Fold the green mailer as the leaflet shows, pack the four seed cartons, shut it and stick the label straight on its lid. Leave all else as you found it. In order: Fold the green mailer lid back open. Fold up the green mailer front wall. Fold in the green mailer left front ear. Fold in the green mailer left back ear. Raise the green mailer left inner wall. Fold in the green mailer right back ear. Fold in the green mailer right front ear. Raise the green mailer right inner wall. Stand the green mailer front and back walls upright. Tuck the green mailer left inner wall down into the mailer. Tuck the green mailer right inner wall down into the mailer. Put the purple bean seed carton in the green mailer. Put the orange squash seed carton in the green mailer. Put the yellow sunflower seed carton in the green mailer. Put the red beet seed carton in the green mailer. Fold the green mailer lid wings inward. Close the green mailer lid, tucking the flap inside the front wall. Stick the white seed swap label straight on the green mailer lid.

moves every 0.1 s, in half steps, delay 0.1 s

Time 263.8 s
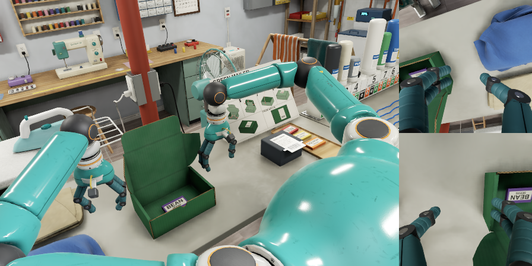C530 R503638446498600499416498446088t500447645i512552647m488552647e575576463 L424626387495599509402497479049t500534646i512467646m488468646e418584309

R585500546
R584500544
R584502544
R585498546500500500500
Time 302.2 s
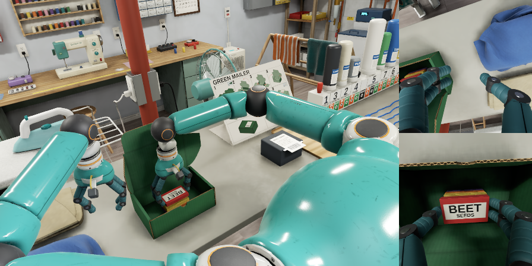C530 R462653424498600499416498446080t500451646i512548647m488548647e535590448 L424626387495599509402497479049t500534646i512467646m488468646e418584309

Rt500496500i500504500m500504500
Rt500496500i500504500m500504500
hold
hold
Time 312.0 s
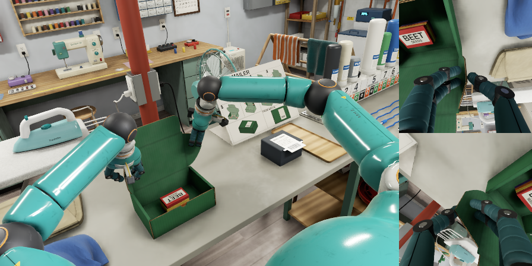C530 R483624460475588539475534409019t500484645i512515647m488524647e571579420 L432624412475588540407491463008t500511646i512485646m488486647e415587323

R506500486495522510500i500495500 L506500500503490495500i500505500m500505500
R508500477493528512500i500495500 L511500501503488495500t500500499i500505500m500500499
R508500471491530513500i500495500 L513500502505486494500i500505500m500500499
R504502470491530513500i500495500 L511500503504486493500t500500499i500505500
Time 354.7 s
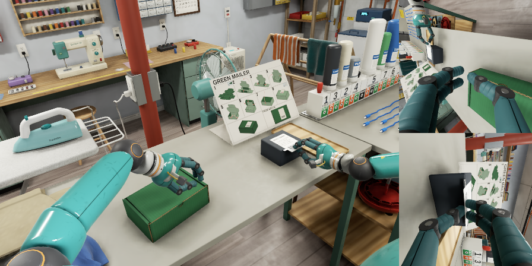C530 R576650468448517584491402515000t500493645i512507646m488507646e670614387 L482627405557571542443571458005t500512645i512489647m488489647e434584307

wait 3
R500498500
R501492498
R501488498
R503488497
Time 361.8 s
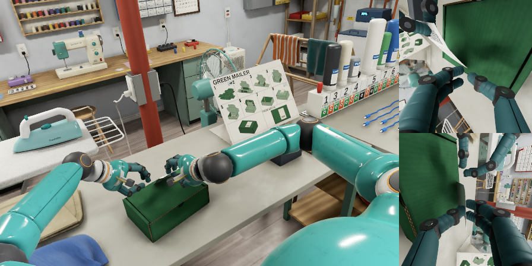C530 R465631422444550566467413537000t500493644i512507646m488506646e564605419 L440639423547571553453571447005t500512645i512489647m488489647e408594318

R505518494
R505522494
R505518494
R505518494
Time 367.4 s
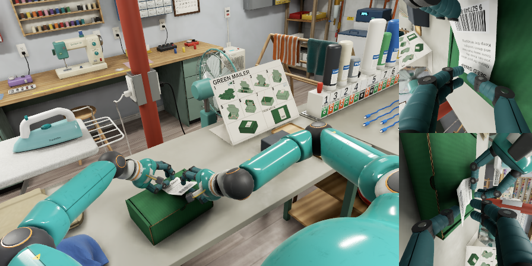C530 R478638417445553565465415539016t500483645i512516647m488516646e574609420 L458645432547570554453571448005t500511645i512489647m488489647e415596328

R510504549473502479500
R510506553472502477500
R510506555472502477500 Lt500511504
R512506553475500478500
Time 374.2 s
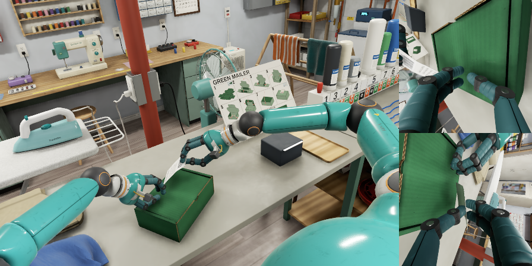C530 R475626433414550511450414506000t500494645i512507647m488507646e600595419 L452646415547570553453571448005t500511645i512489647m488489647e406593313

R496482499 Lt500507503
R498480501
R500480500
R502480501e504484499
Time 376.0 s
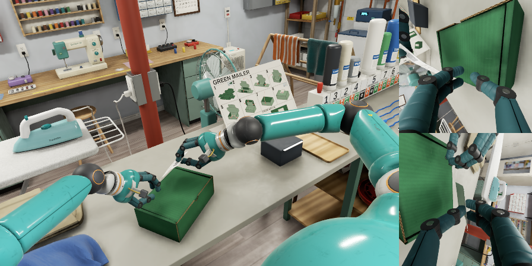C530 R473622427420550533454414520000t500494645i512507647m488507646e594597420 L449639411543571556456571444009t500516647i512489647m488489647e404588307

R497522488500516500500 Lt500498499
R498526494 L500500500
R499528498
R504524499
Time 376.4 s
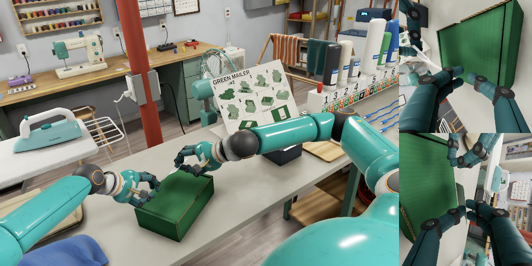C530 R472627425425550543457414526000t500494645i512507647m488507646e588602421 L449639411543571556456571444005t500512646i512489647m488489647e404589307

R508520498
R507518496
R507518494
R507518496
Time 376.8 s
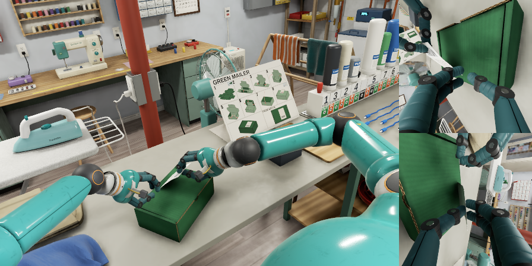C530 R473631424425550543457414526000t500494645i512507647m488507646e589605420 L449639411543571556456571444005t500512645i512489647m488489647e404589307

R507520496e508506498
R505520496e506506498
R505520496e506510498
R507522496e506512498
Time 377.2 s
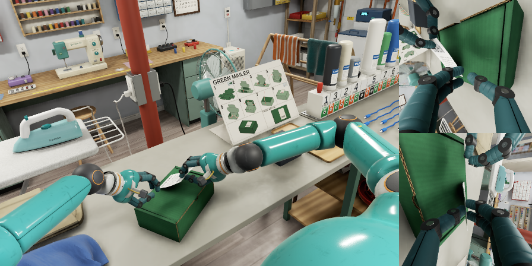C530 R475635423425550543457414526000t500494645i512507647m488507646e591606420 L449639411543571556456571444005t500512645i512489647m488489647e404588307

R508518498
R506516498
R505516496
R507516494
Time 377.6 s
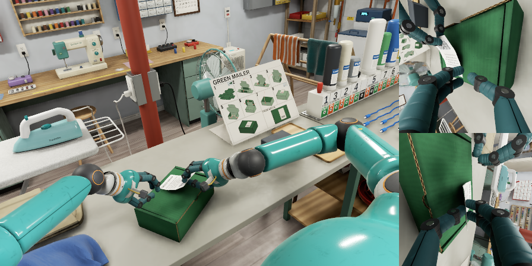C530 R476639423425550543457414526000t500494645i512507647m488507646e592609419 L449640411543571556456571444005t500512645i512489647m488489647e404589307

R507514496
R504508499
hold
hold
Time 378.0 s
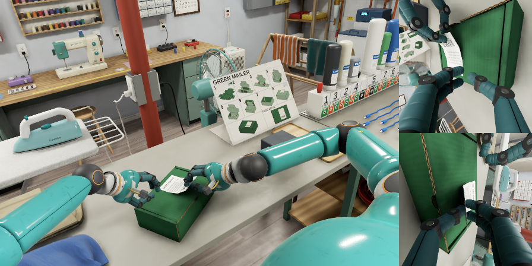C530 R477642422425550543457414526000t500494645i512507647m488507646e593611419 L449639411543571556456571444005t500512645i512489647m488489647e404589307

L520504534
Ri500492497 L542510565e529504569
L554512576e538504580
L551510573500498500500e541508573
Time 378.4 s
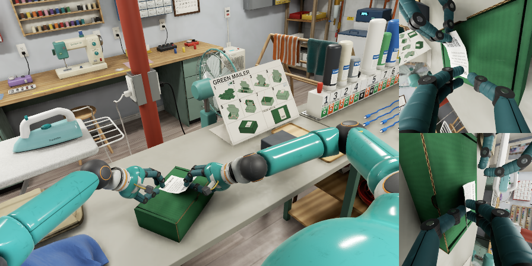C530 R477642422425550543457414526000t500494645i512507647m488507646e593611419 L453641418543571556456571444005t500512645i512489647m488489647e407589315

L537514554e533512555
L522516533e523510535
L509518516
L501520504
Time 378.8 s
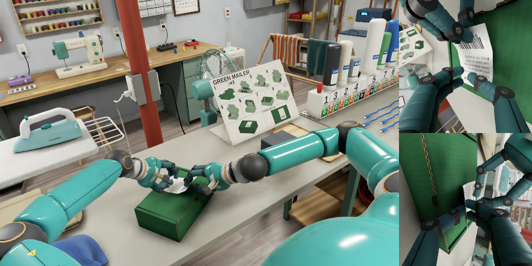C530 R477642422425550543457414526000t500494645i512506647m488507646e593611419 L462644430543571556457570444005t500512645i512489647m488489647e414592327

L499522498
L500520500
L500524500
L500528500t500506503
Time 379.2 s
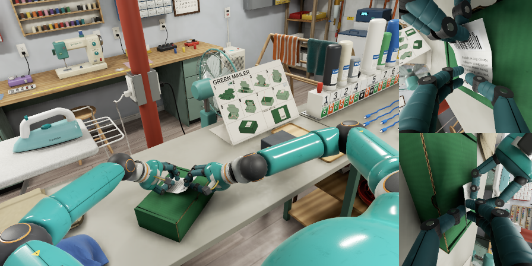C530 R477642422425550543457414526000t500494645i512506647m488507646e593611419 L462647431543571556457571444000t500507643i512489647m488489647e414593328

L500532500t500509504
Rt500507497i500494498m500496499 L502536501t500512506
Rt500502499i500498499m500499499 L502536501t500514506
R497500503t500499500i500501500m500501500 Lt500517507
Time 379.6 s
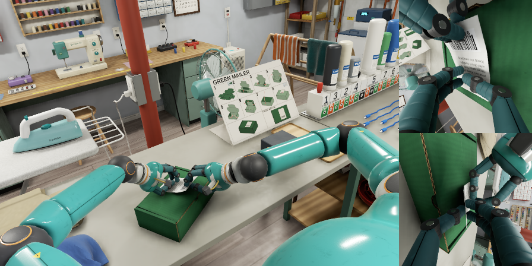C530 R477642422425550543457414526000t500493645i512506647m488507646e593611419 L462648431542571557456571444000t500503641i512489647m488489647e415594328

R497498503t500498500i500502500m500502500 Lt500519508
R495498504t500497500i500503500m500504500 Lt500521508
R495498504t500495500i500505500m500505500 Lt500523508
R495498504t500486500i500512500m500512500 Lt500525509
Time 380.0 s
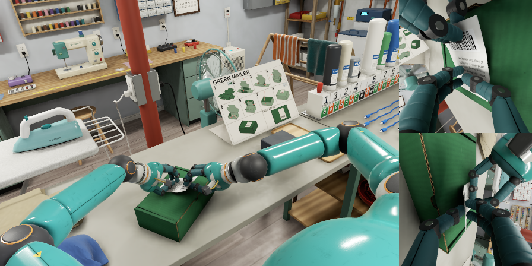C530 R477642422425550543457414526000t500492645i512508647m488509646e593610419 L462648431542571556456570444000t500502641i512489647m488489647e415594328

R495498506t500485500m500509501 Lt500527509
R495498506502498499500t500486499m500506500 Lt500529509
R495498506 Lt500531509
Rm500501500 Lt500532509
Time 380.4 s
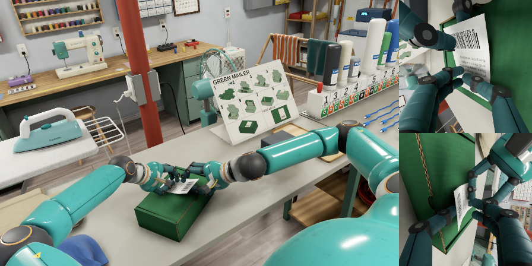C530 R476641422425550543457413525025t500477645i512519647m488519647e592610419 L462648431542570557456571445000t500503642i512489647m488489647e415594328

Rt500499500 Lt500534509
Rt500501500 Lt500535509
Rt500502500 Lt500536508
Rt500503501 Lt500537508
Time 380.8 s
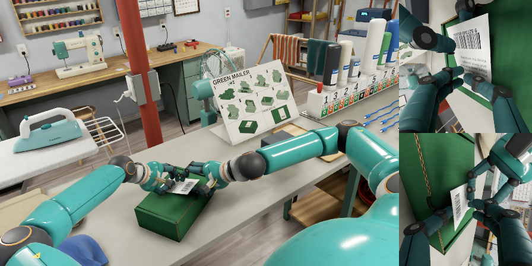C530 R476641422425550543457413524030t500473645i512520647m488520647e592610419 L462647431543570558457572445000t500505643i512489647m488489647e414594328

Rt500504501 Lt500538508
R497502505t500504501
R495502506497500497500t500503500 L499542498t500538508
R495504506491500484500t500502500 L499540498
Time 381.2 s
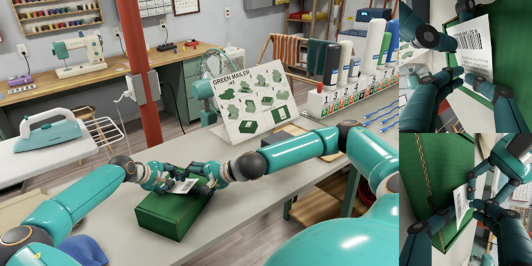C530 R476641422425550543457413525025t500477646i512520647m488520647e592610419 L462647431543570558457572446001t500507643i512489647m488489647e414594328

R497504505484500474500 L499536498t500538508
R497504505482500468500t500501500 Lt500538507
R497504505482500468500t500501500
R499502504482502468500
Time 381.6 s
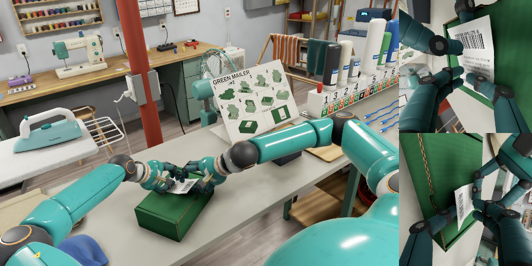C530 R476642422434566537443424532024t500479646i512520647m488520647e587603421 L462646431543569558457572446003t500509644i512489647m488489647e415594328

R502504501483502470500e463464503
R504504501484500474500t500499500
R508502498485500479500
R512502497492500486500t500497500
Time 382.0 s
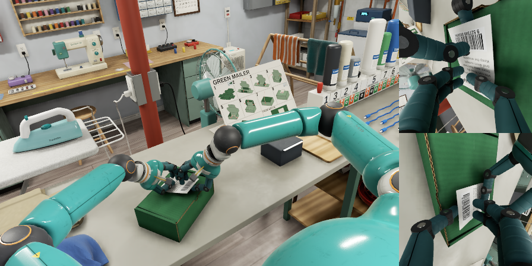C530 R476643422451582528429443541021t500482646i512520647m488520647e579596421 L462646431543569558457572446003t500510644i512489647m488489647e414594328

R512500497495500491500 Lt500535507
R510504497496500493500
R506502498496500493500
R502502501 Lt500534507
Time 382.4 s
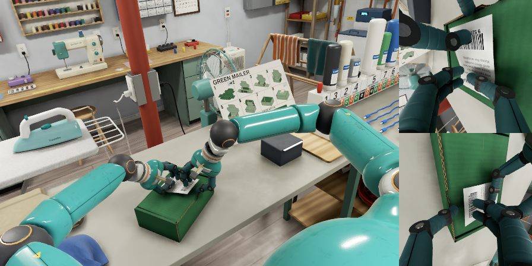C530 R479643421458587524424451543024t500479646i512520647m488520647e578594421 L462646431543569558457572446004t500510644i512489647m488489647e415594328

hold
Lt500533507
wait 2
Lt500533507
R497504505
R498506507 Lt500532507
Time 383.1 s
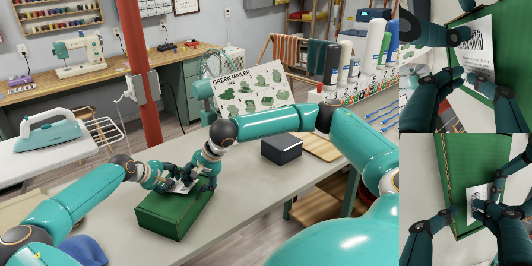C530 R480643420459588523423453544024t500479646i512520647m488520647e577594421 L462646431543569558457572446004t500510644i512489647m488489647e414594328

hold
R497504505
Lt500532507
hold
R503494518 L497540497
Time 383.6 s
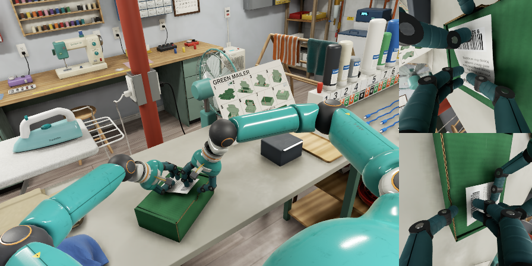C530 R480643421459588523423453544024t500479646i512520647m488520647e577594421 L462646431543569558457572446003t500510644i512489647m488489647e414594328

R512476547501500502500 L497536497t500531507
R514472575 L499532498
R508490591501500504500 L499528498
R504508591501500504500e513502500 L499524498
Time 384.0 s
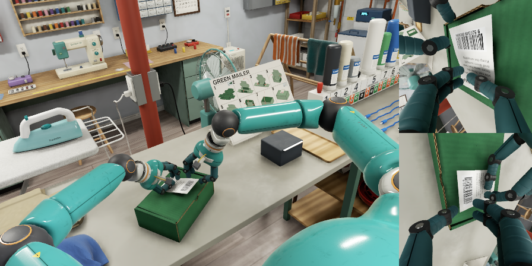C530 R482639430459588524424452543024t500479646i512520647m488520647e581592421 L462646431543570558457572445004t500511645i512489647m488489647e415594328

R500516571 L499522498t500529506
R499518546501500502500 L497520497t500527505
R499522519 L497518497t500525505
R499526504 L497518497t500523504
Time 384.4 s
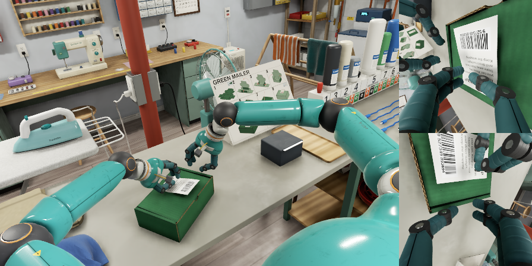C530 R482641445457587524425451543024t500479646i512520647m488520647e582594421 L463645432543570557457572445008t500515646i512489647m488489647e415594328

R498528501 L496518495t500521504
R498524501 L503520491t500519504e499498498
L520522482t500517503e499490498
Rt500495502 L534522475t500515503
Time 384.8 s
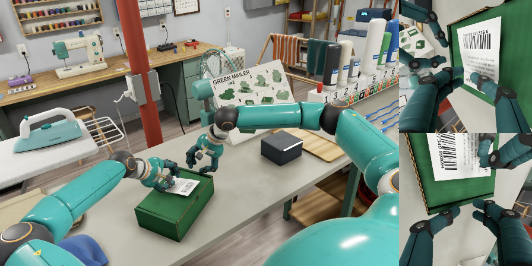C530 R483644445456587525425450543020t500483644i512520647m488520647e583595421 L463644432543570557457572445010t500517647i512489647m488489647e415593328

Rt500493503 L543522475t500514503
Rt500492503 L545522474t500512503
R498516501t500491504 L543520475t500511503
Rt500490504 L541518475t500510503
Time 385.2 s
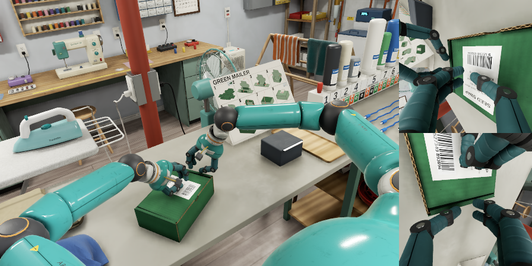C530 R483645445457587525425450543019t500484643i512520647m488520647e582595421 L471645427542570557457571445010t500517647i512489647m488489647e415589328

Rt500489505 L543518475t500509502
Rt500488504 L535516479t500508502
Rt500487504 L519514488t500508502
Rt500486504 Lt500507502
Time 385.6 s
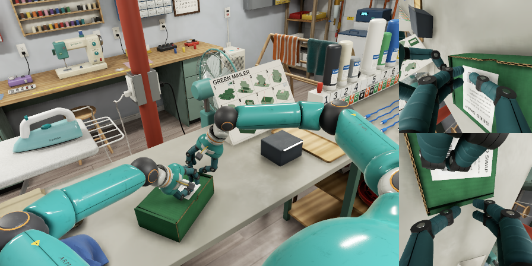C530 R483644445456586525425450543020t500483644i512520647m488520647e582595421 L479645423542570557456571445008t500515646i512489647m488489647e415587328

Rt500486504 Lt500507502e500496500
Rt500485504 Lt500506502
Rt500485504 Lt500506502
Rt500484504 Lt500505502
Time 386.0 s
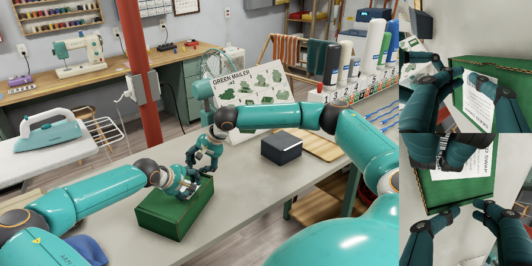C530 R482644445456586525425450543020t500482644i512520647m488520647e582595421 L479646422543570557457571445008t500514646i512489647m488489647e415586328

Rt500484505 L507512510
Rt500483505 L518512532t500504502
Rt500483504 L509512545t500504502
Rt500483504 L480512544t500504502
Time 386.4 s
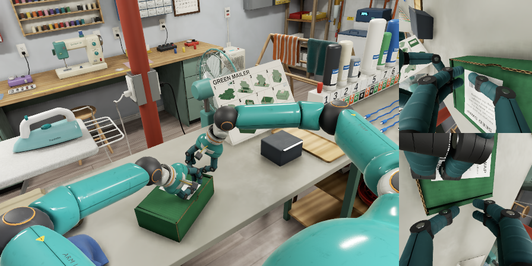C530 R482644445456586525425449543022t500481645i512520647m488520647e582595421 L481646425543570557457571445007t500513646i512489647m488489647e417587331

Rt500482504 L453510537
L439508535
Rt500482503 L439508535
L439508535
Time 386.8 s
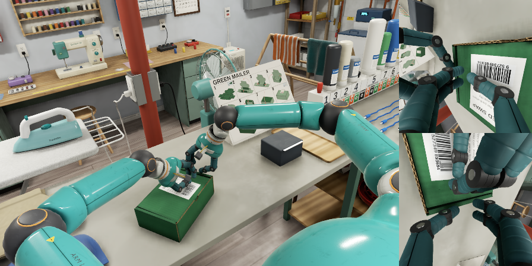C530 R482644445456586525425449543022t500481645i512520647m488520647e582595421 L474646433543571556457571444004t500511645i512489647m488489647e419592333

Rt500482503 L441508526e503516503
L447510510e494510493
L453510489e481506478
L458510464e470502461
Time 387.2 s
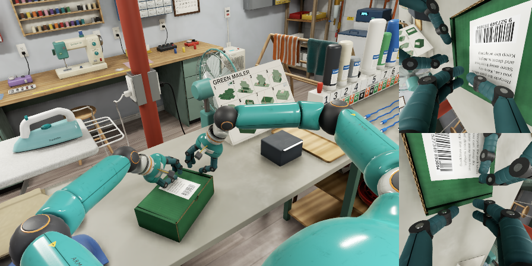C530 R482644446456586525425449543023t500480645i512520647m488520647e582595421 L463646438543570556457571445003t500510645i512489647m488489647e419595334

L469508451t500509503e465494452
Rt500482504 L492510450e471490459
L516512456e479488471
L539510461t500509503e489484483
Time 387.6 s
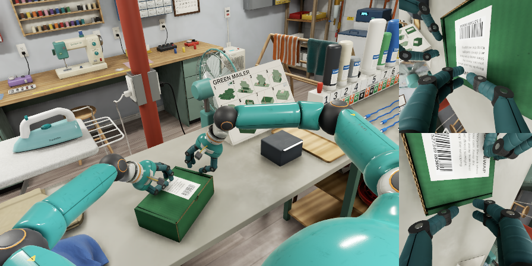C530 R482644445456586525425449543023t500480644i512520647m488520647e582595421 L457646429543570557457571445003t500510645i512489647m488489647e413594325

Rt500483504 L552510464e495482491
L557510466e499480496
L557512466e502478501
L559512466
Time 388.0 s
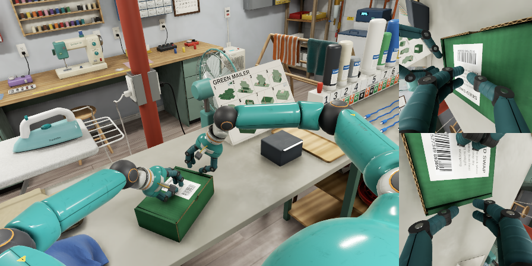C530 R482644445456586525425449543023t500480644i512520647m488520647e582595421 L467646422543570557457571445004t500511645i512489647m488489647e411589323

Rt500483504 L548510471t500509502
L525510484
hold
L503510497
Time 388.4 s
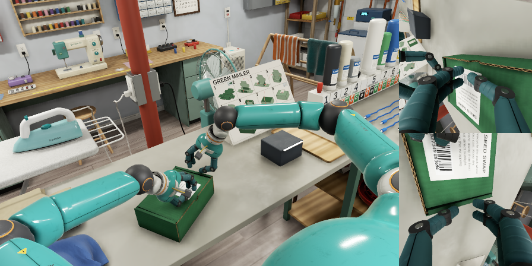C530 R482644445456586525425449543023t500480644i512520647m488520647e582595421 L476646417543570557457571445005t500512645i512489647m488489647e412586323

hold
Rt500484504
R504510499t500475503i500507500m500508500 L501498498t500517502i500492500m500492500
R508484500t500467502i500513500m500513500 L500472492t500526501i500485500m500485500
R520460498t500467501m500512500 L494452479t500526501
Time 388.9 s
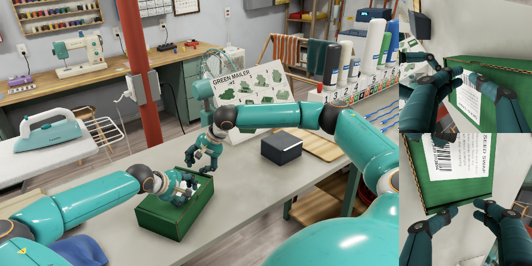C530 R482643446456586525425450543031t500475645i512523647m488523647e582595421 L476645416543570556457571444015t500518645i512486647m488486647e412586323

R536452495t500475499 L487450462t500519499
R544448495t500500499 L485456448t500498500
R549452496t500514500 L483460442t500490500
R549452496t500517500 L483462442t500488500e481472443
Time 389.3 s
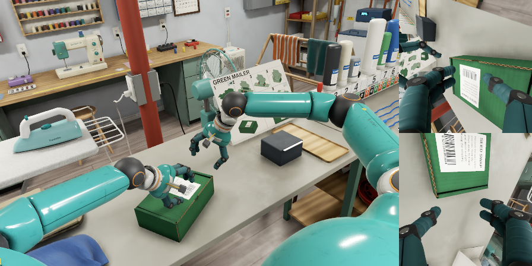C530 R490632445457587525425450543065t500450646i512533647m488533647e588590421 L473634407543571556457571444044t500536646i512475647m488475647e408580315

R547454496t500512500 L483464444e483476442
R547452496t500506499 L483462444e486480439
R549452496 L483462444e488480439
R541464496 L483466444e489482436
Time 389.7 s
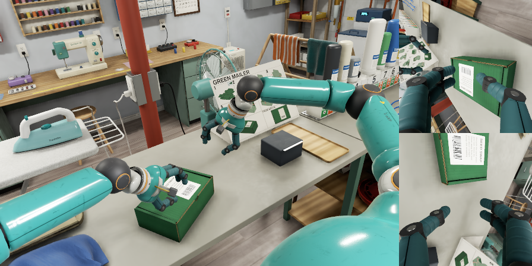C530 R501621444457587525425450543051t500465646i512533647m488533647e598584419 L470626395543571557457571444035t500527646i512475647m488475647e404575302

R521482500 L483462444
L487468456
L494486479
hold
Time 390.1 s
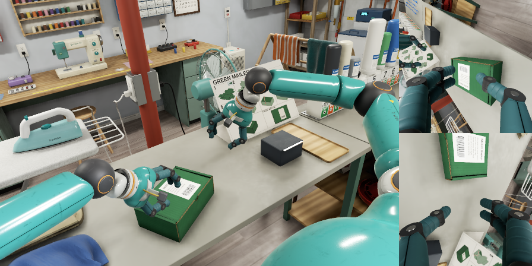C530 R505618444457587525425450543050t500466645i512533647m488533647e603582417 L467619384543571557457571444035t500527646i512475647m488475647e403571288

hold
hold
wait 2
R501500498
R501498496
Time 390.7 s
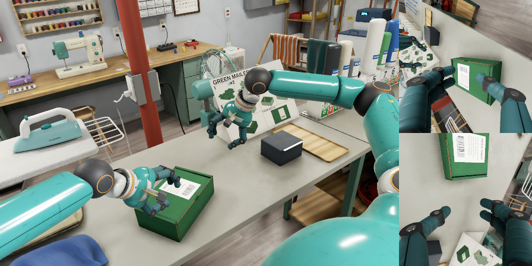C530 R505618444457587525425450543050t500466645i512533647m488533647e603582417 L467619384543571556457571444035t500527646i512475647m488475647e403571288

hold
hold
hold
hold
